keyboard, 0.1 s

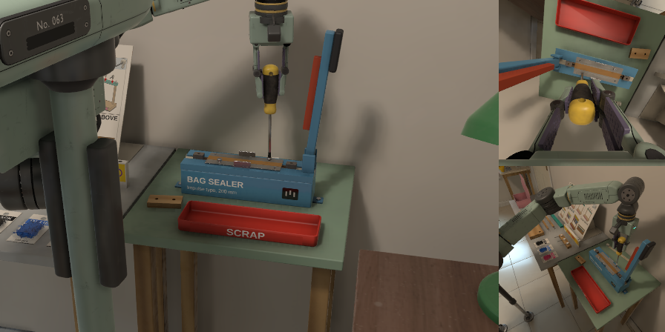R 53 401 1276, 3 100 2, -100 3 -4, 30. Base. Camera 642, 1 41 91, 100 -3 0

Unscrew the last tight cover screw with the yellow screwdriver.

> d1 q12 x30
